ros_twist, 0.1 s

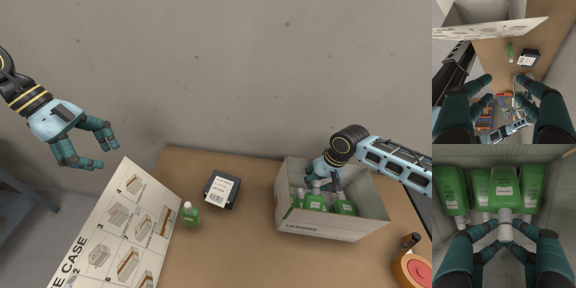R 474 -344 164, 2 0 -100, 15 99 0, 18, tips 19 -15 130, 19 19 130, -19 5 130, -19 -5 130. L 396 253 418, -13 -48 -87, 97 -25 0, 38, tips 19 27 131, 19 -27 132, -19 -27 131, -19 27 131. Base. Head 0 49. Camera 132 0 756, 66 0 -75, 0 -100 0

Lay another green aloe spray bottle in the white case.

right_twist: {linear: {x: 0.054, y: -0.007, z: -0.060}, angular: {x: -0.04, y: -0.45, z: 0.00}}
right_gripper: {position: 0.003}
right_thumb: {thumb_x: 0.000, thumb_y: 0.000, thumb_z: 0.000}
right_index: {index_x: 0.000, index_y: 0.000, index_z: 0.000}
right_middle: {middle_x: 0.000, middle_y: 0.000, middle_z: 0.000}
right_ring: {ring_x: 0.000, ring_y: 0.000, ring_z: 0.000}
left_twist: {linear: {x: 0.000, y: 0.000, z: 0.000}, angular: {x: 0.00, y: 0.00, z: 0.00}}
left_gripper: {position: 0.038}
left_thumb: {thumb_x: 0.000, thumb_y: 0.000, thumb_z: 0.000}
left_index: {index_x: 0.000, index_y: 0.000, index_z: 0.000}
left_middle: {middle_x: 0.000, middle_y: 0.000, middle_z: 0.000}
left_ring: {ring_x: 0.000, ring_y: 0.000, ring_z: 0.000}
cmd_vel: {linear: {x: 0.000, y: 0.000}, angular: {z: 0.00}}
head: {pan: 0.00, tilt: 0.00}
